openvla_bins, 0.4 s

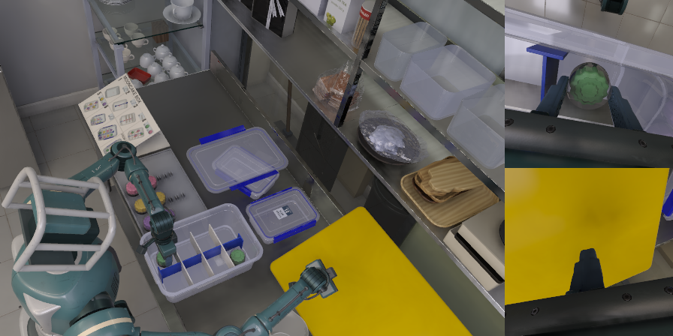R 250 360 1521, 36 17 91, -45 -83 34, 0. L -306 307 1617, -10 65 76, -50 -69 52, 57. Base. Camera 1508, 11 -64 -76

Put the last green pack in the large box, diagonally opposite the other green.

128 128 128 128 128 128 0 127 134 135 127 128 128 166 128 128 128
